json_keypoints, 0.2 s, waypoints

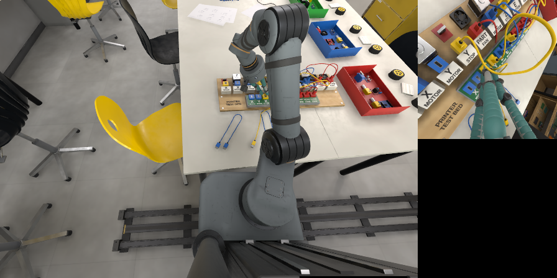R 589 -109 75, 6 -54 -84, 8 -83 55, 18. Base. Head 0 63. Camera 3 169 700, 45 0 -89, 0 -100 0
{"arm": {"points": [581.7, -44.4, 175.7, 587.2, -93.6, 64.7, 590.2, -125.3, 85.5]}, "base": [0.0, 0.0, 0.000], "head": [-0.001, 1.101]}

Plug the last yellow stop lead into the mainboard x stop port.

{"arm": {"points": [580.8, -45.7, 164.9, 586.9, -102.1, 58.7, 588.5, -118.8, 69.5]}}
